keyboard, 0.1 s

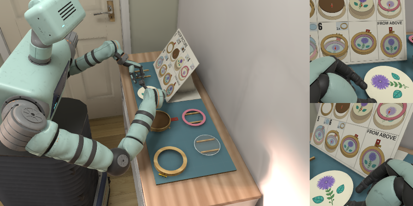R 4 833 943, -43 72 55, 85 11 52, 9, tips 13 24 105, 13 55 105, 5 37 63. L -69 834 1063, 21 72 -66, -91 -10 -41, 10, tips 13 -23 104, 13 -55 105, 6 -37 63. Base. Camera 884, 1 68 73, 100 -1 0

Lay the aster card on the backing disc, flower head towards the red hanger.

R> f1 w1 L> f1
